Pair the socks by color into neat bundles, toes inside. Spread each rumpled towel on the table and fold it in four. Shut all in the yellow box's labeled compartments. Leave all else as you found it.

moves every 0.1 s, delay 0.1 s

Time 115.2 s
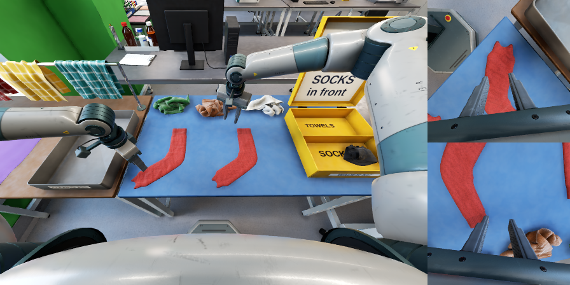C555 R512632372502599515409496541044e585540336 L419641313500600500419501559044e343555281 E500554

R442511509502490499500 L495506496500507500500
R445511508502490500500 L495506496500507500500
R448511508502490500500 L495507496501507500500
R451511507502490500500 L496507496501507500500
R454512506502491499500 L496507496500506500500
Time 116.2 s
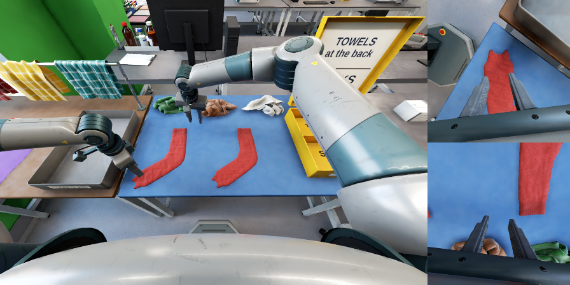C555 R470642379501598519401498515044e545551340 L415648311501600500432501574044e341558277 E500554

R469511504502493499500 L498507497500505500500e501501500
R471513504502494499500 L497510497500504500500e500502499
R473517503501495499500 L498512497500504500500e500503500
R475521503 L498516497e502505502
R477524502500497500500 L498518497501503501500
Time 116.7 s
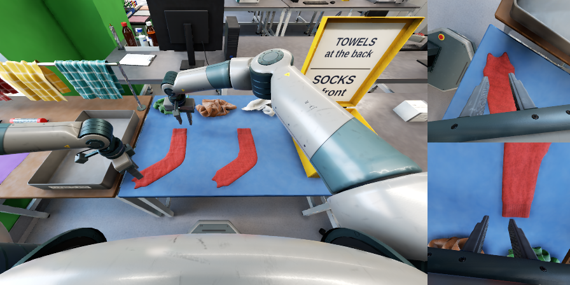C555 R457648381500598520400499505044e531558337 L414653310501600499437501578044e341559276 E500554

R479527502501497500500 L498520497501503501500
R480528502501496500500 L499521498501503500500
R480529502501496500500 L499522497500503500500
R482527501 L499520497
R487519500501498500500 L500514498500502500500
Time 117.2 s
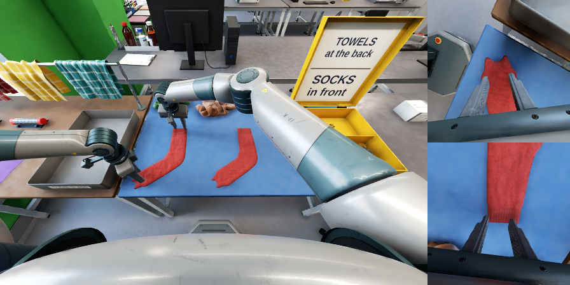C555 R448660382500598520400500500044e520568332 L413662309501600500440500580044e341562277 E500554

hold
L501501499
hold
R501498499500500500500
hold
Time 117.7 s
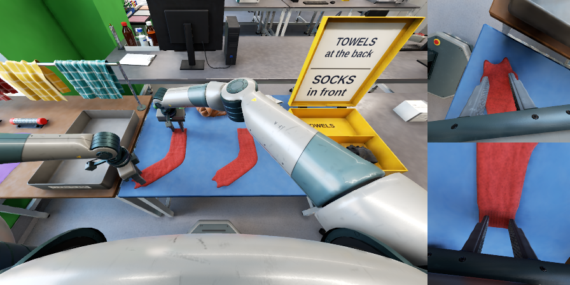C555 R445664382500598521400500499044e517570331 L413664309501600500442501581044e342563277 E500554

hold
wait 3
R502498499 L502499499
hold
L502499499
R502499499
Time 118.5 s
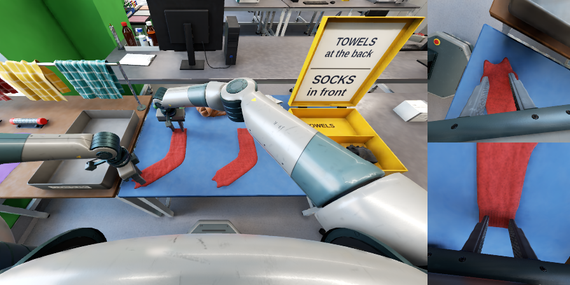C555 R445664382500598521400500499044e517570331 L413664309501600500441501581044e342563278 E500554

hold
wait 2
R501500499 L501500499
R501502499 L501501499
R501503499 L501502499
R501503499 L501502499
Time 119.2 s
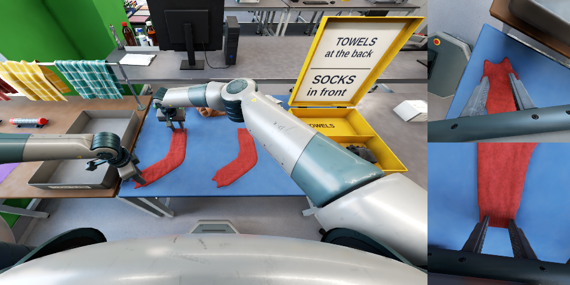C555 R445664382500598520400500499044e517571331 L413665309501600500441501581044e342563278 E500554

R501502500 L501502499
R501502500 L501502499
R501502500 L501502499
R501503499 L501502499
R502503499 L501502499
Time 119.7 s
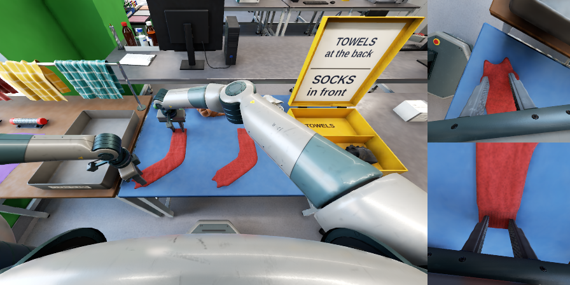C555 R445666383500598520400500499044e516572330 L413666309501600500441501581044e342564278 E500554

R502503499 L500502499
R502503500 L500502499
L500502500
R501502499 L501502500
hold
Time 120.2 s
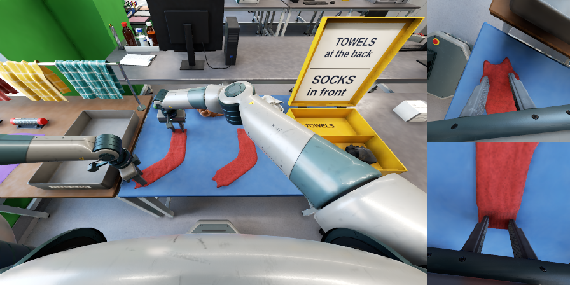C555 R445666383500598521400500499044e516573330 L413667309501600500441500581044e342565279 E500554

hold
R502502499500500500492 L500502499500500500492
hold
R502501499500500500492 L500501499500500500492
hold
R501502499500500500492 L501502499499500500492
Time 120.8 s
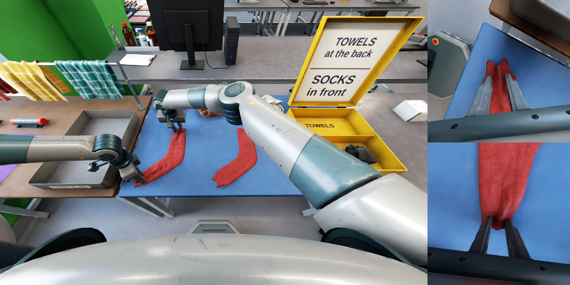C555 R445666383500598520400500499029e516572330 L413667309501600500441500581029e342564278 E500554

hold
R501501499500500500492 L501501498500500500492
hold
R501501499500500500494 L501501498500500500494
hold
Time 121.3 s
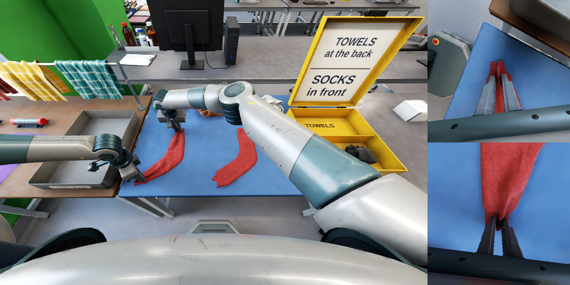C555 R445666383500598520400500499006e516572330 L413667309501600500441500581007e342565278 E500554

R502502499500500500497 L500502499499500500497
hold
R502501499 L500501499
hold
R502502499500500500497 L500501499500500500497
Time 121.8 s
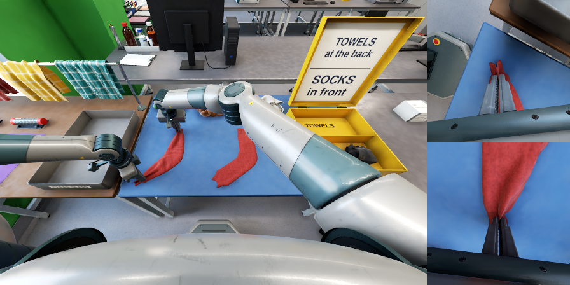C555 R445666383500598520400500499004e515572330 L413667309501600500442501581004e342564278 E500554

hold
L500502499
R502501499
hold
hold
R501502499 L500501499
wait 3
R502492500 L501491501500499501500
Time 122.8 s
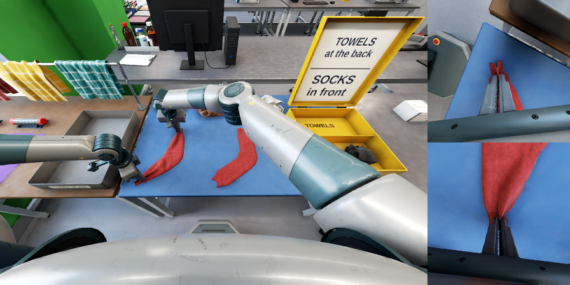C555 R445666383500598520400500499004e515573330 L413667309501600500442501581004e342564278 E500554

R502481502 L501480503
R503472504 L502471504
R503467504 L503466504
R504466503 L503466503
R504467503 L504466504500500501500
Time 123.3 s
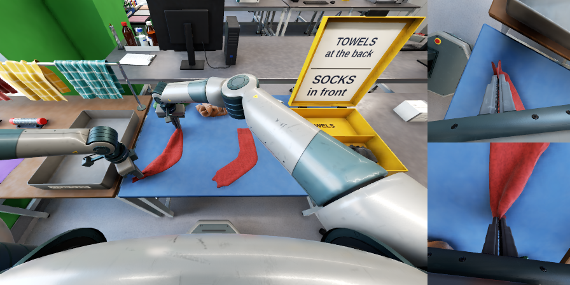C555 R446656385500598520400500499004e518566332 L414656310500600500441500581004e341560277 E500554

R505467504501501501500 L504467505
R506468504 L506468505
R509468503 L508468505e502486506
R512468502500500500500 L512468504e504485511
R519467502 L519467503
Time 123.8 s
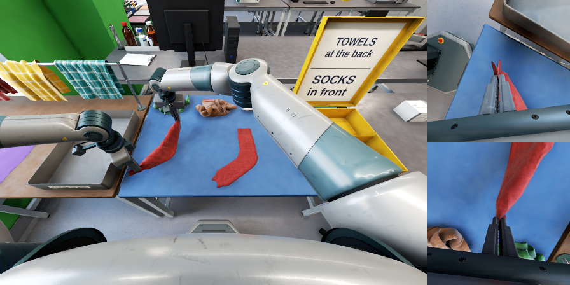C555 R448644387500598521400500500004e523557334 L416643313500600500441500581004e342555279 E500554

R527466503 L527467503
R538467502 L537467503
R546468502 L544469503e529481544
R551474501 L550474502
R553480500 L552480501
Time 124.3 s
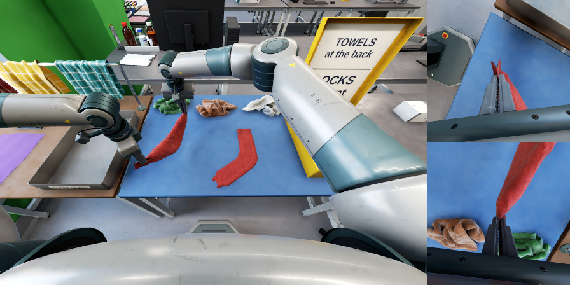C555 R463631388499598522400500500004e539547338 L430631315499600500441500581004e351548294 E500554

R554487499 L553488499
R554493497 L553493497
R555496496 L554497496e548496546
R556498494 L556498494
R558498493 L557498493
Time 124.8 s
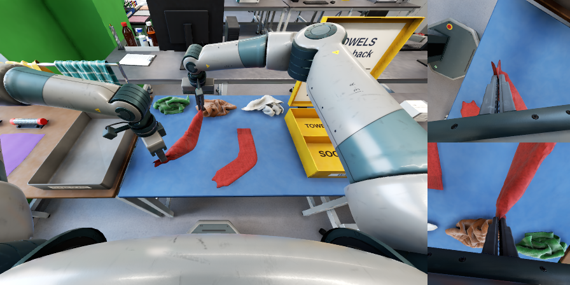C555 R485627388499598522400499500004e562542339 L452627314499600500441500581004e370544314 E500554

R559498492 L559498492
R560498491e554494491 L559498491
R559498490e552494489 L558499490
R559498489 L557499489
R556499488 L555499489e561500524
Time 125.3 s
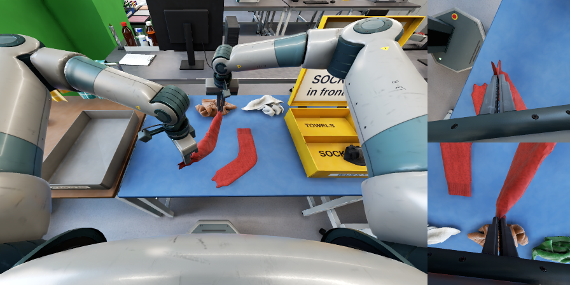C555 R509627384499598522400499500004e585539336 L476627311499600500441500581004e396544330 E500554

R554499489 L553499488e560498520
R552499489 L551499489e557500516
R549499489 L548499489e554502512
R546500489 L546500489e552505509
R543500489 L543500489e546504507
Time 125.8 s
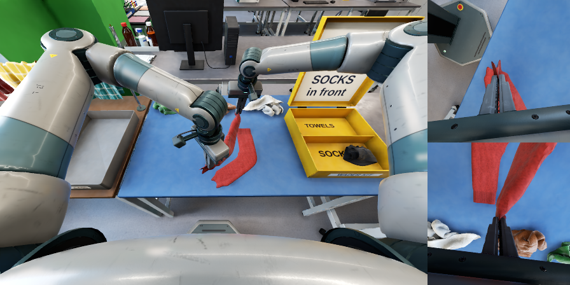C555 R531627380499598521400499500004e604539328 L497627307499600500441500581004e420544337 E500554

R540500489 L540501488e546503504
R538501488 L537502488e541504503
R535502488 L535502487
R533502487 L532502488
R531502488 L531502488
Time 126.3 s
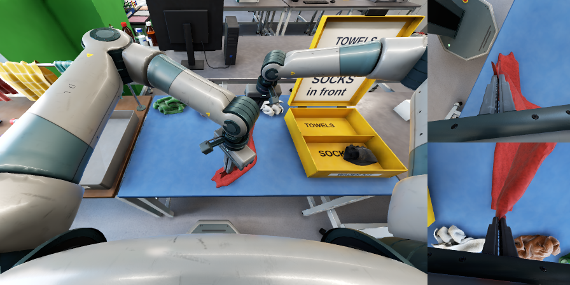C555 R547628376499598521400499500004e618539320 L513628303499600500441500581004e439545339 E500554

R529502488 L529502488
R528502489 L528502488
R527502488 L527502488
R525502489 L524502489
R517501492 L517501492
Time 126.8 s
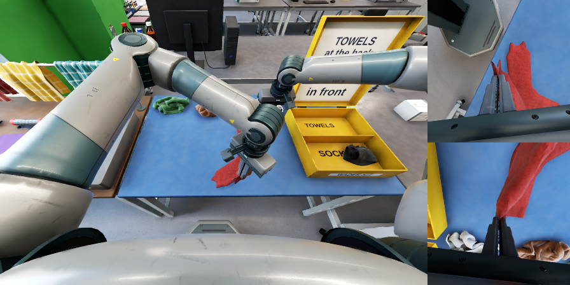C555 R559629372499598521400499500004e628541312 L525629298499600500441500581004e452547338 E500554

R508500495
hold
hold
hold
hold
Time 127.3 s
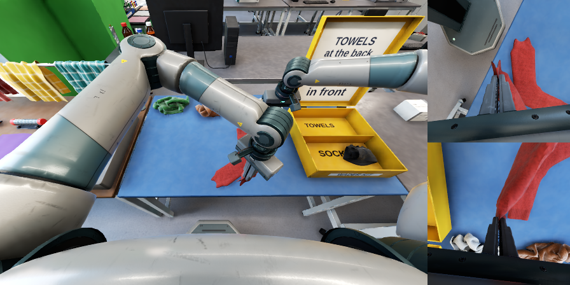C555 R561630371500598521400500500004e630541311 L527629298500600500441500581004e455547338 E500554

hold
hold
R498499499 L498500499
L497500499
hold
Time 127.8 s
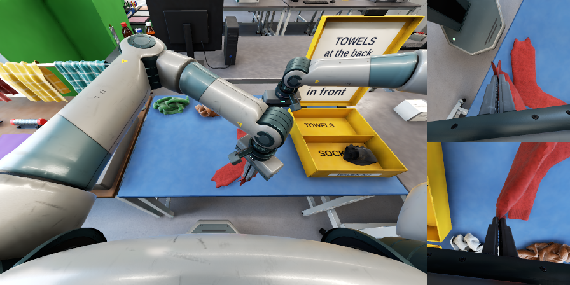C555 R561630371500598521400500500004e629541311 L527629298499600500441500581004e454548338 E500554

hold
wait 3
R498504499 L499505499
R498510499 L498511499
R497515500e494505506 L498516499
R496518501e493506507 L497518500
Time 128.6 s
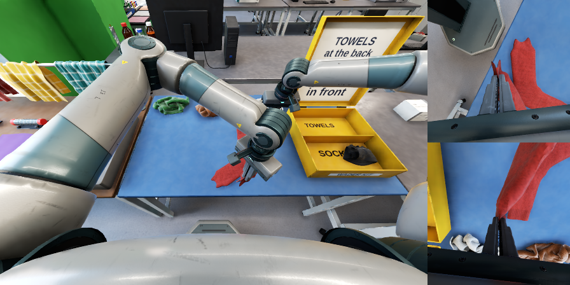C555 R561632371500598521400500500004e629542312 L527632298499600500441500581004e454550338 E500554

R495519501e492508508 L496519501
R494520501e491512509 L495521502
R494522502 L494523502501500499500
R492523503 L492524503
R490524505500500500500 L490524504
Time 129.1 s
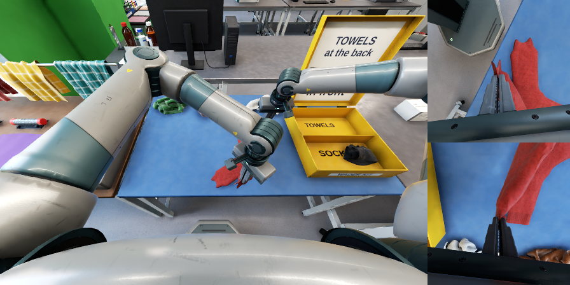C555 R559640372500598521400500500004e626546315 L525640298500600500441500581004e453556338 E500554

R487524506 L487525506
R484524508 L484525509
R481524510 L481524510
R480523511 L480523511
R479522512 L479522512
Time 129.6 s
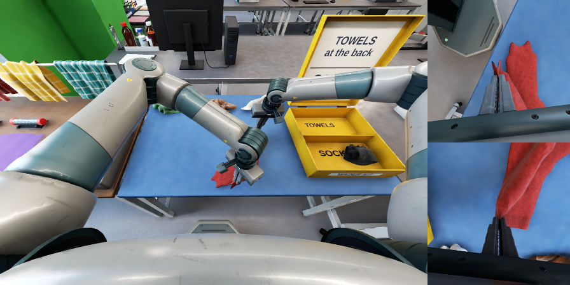C555 R553651375500598520400500500004e619552321 L520651302500600500441500581004e446562339 E500554

R480520511 L480521511
R481518510 L480519511
R482516509 L482517510
R483514509 L483516509
R484512508 L485514508
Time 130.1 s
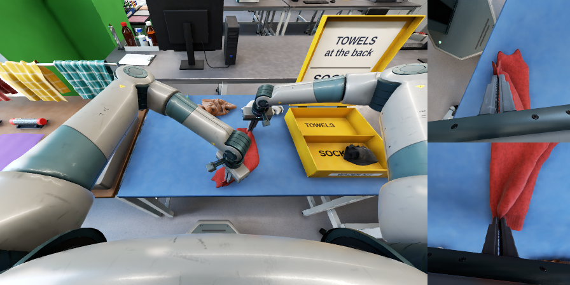C555 R545659380500598520400500500004e611558326 L512659307500600500441500581004e437567338 E500554

R486511508 L485512507
R486509507 L486510507e487502499
R488508506 L487509506
R491505504
L495503502
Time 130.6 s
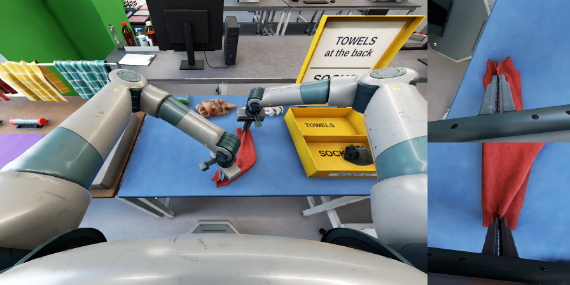C555 R540664383500598520400500500004e605562329 L506665310500600500441500581004e432569338 E500554

hold
R499499499
hold
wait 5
R498500500 L498499500
L497499501
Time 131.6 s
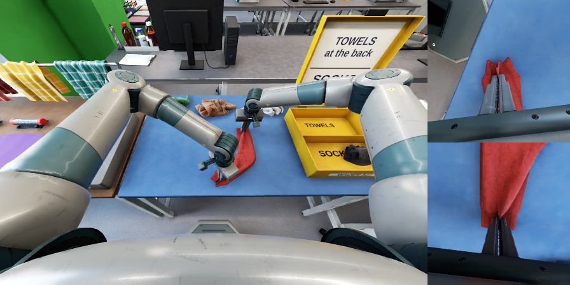C555 R539665384500598521400500500004e604562329 L506665311500600500441500581004e431569338 E500554

R498500500500500499500 L496500503
R498500500 L495500503
hold
hold
L499499499500500501500
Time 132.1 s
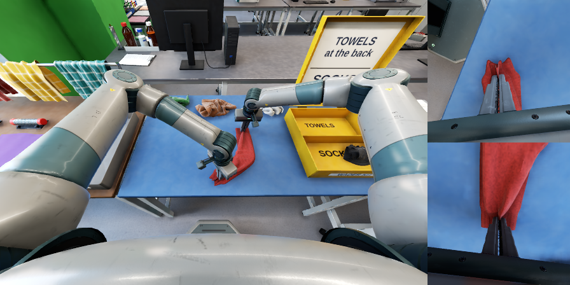C555 R539665384500598521400501500004e603562329 L504666312500600500441500581004e430568338 E500554

hold
hold
hold
hold
R500499499500500500540 L499500499500500499540
R500499499500500500540 L499500499500500499540
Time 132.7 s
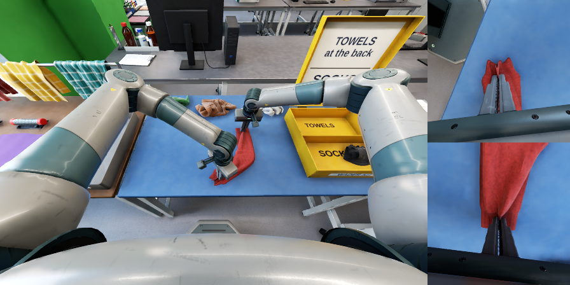C555 R539665384500598521400500500004e603562329 L504665312499600500441499581004e430568338 E500554

R500499499500500500540 L499500499500500500540
R499499499500500500513
hold
hold
hold
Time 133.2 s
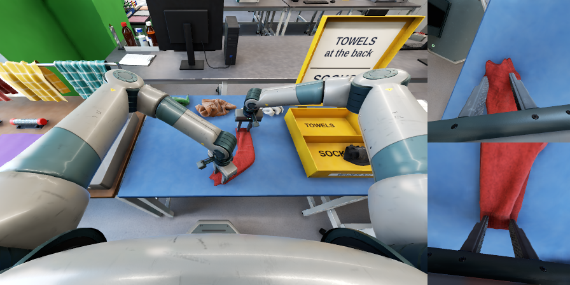C555 R539665384500598520400500500046e604562329 L504666312499600500441499581046e430568338 E500554

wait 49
R499488499 L500489500500496499500
R499477499 L500479500500493499500
R499467500501500500500 L500471500500490499500
R500465499 L499471499500489500500
R500468498500501500500 L499476499500487500500
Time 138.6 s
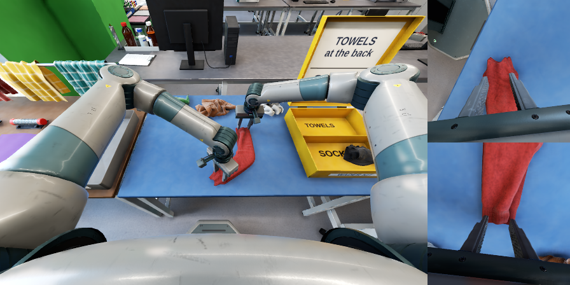C555 R539657384500598521400500500046e605557329 L505658312500600500434500575046e429564338 E500554

R501471498499503500500e501483499 L499482499500485500500e497493500
R502475497498505501500e501484500 L499487499500483500500e496497500
R505475498497507501500e502485499 L499490499500482500500e497498500
R508474497496509501500 L498490498500481500500e495498500
R511473497496509501500 L498490498500479500500e494499500
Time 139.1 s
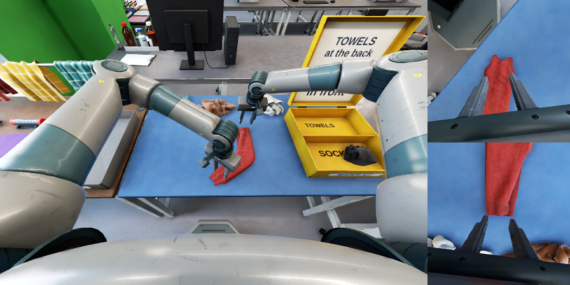C555 R541646384501598518400499507046e607550328 L504652312500600500418500557046e428562338 E500554

R514473496496510501500 L498490498500478500500e494499500
R518473495496510501500 L498491498500477500500e494500500
R522474494496510501500 L497492498500476500500e496501499
R526475494496510501500 L497492497500475500500e493501500
R530477494496510501500 L496493497500475500500
